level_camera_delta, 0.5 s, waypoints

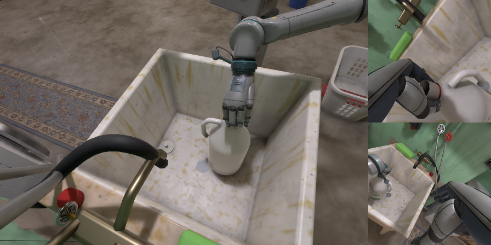R -53 114 642, 0 100 0, -38 0 -92, 93, tips 15 -10 122, 21 103 119, 4 105 123, -13 105 119, -28 101 98. L 102 458 313, 13 98 -13, 40 7 91, 33, tips 15 -21 122, 21 -70 123, 4 -70 123, -12 -65 120, -28 -70 108. Camera 780, -8 83 55, 100 10 0

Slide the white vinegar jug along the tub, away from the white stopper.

R500500500 L498491483500507500482t506457479i498530490m500518493r500505500l500508500
